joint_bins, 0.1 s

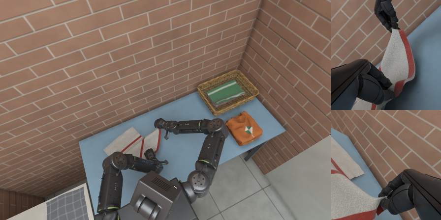R joints 82 56 -117 99 -4 -15 93, 579 -213 114, 31 17 -94, 82 45 35, 0, tips 10 34 103, 18 44 106, 1 44 106, -10 39 103, -24 40 92. L joints 86 -18 -142 93 28 -80 144, 449 -96 41, 36 -1 -93, -93 5 -36, 2, tips 12 -29 105, 18 -44 106, 5 -43 106, -11 -41 104, -23 -40 92. Torso joints 779. Base. Camera -30 -69 1328, 49 -18 -85, -45 -89 -7

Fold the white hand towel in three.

132 131 126 134 131 124 127 0 128 128 128 128 128 128 128 128 128 128 128 128 128 128 128 132 142 134 140 117 130 119 0 128 128 128 128 128 128 128 128 128 128 128 128 128 128 128 128 128 128 128
